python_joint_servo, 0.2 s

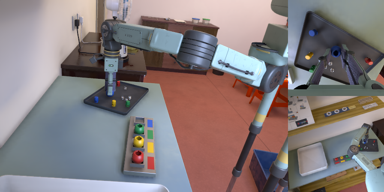R joints -42 107 97 84 72 85 -55, 801 1 38, 0 0 -100, 26 -97 0, 28. Torso joints 560. Camera 579 837 440, 8 -90 -44, -98 -14 11
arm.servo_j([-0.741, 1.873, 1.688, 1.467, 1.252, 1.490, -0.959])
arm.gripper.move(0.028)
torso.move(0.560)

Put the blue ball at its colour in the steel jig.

arm.servo_j([-0.746, 1.889, 1.672, 1.462, 1.238, 1.508, -0.944])
arm.gripper.move(0.000)
